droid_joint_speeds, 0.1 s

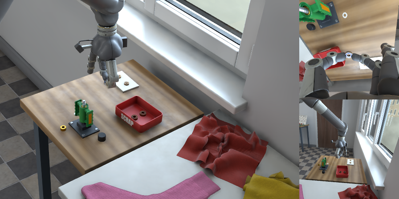R joints 3 42 -8 86 -17 65 -73, 657 -117 91, -7 -8 -99, 70 71 -10, 14, tips 0 -21 158, 30 100 174, 0 17 160, -30 100 175. Torso joints 669. Base. Camera -487 -713 1007, 74 29 -60, 42 -91 8

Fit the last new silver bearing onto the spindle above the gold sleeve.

[-0.44, -0.50, -0.52, 0.78, 0.29, -0.35, 1.88, 1.00, 0.000, 0.000, 0.000, 0.000, 0.000, 0.000, 0.000, 0.000, 0.000, 0.000, 0.000, 0.000, 0.000, 0.000, 0.000, 0.00]
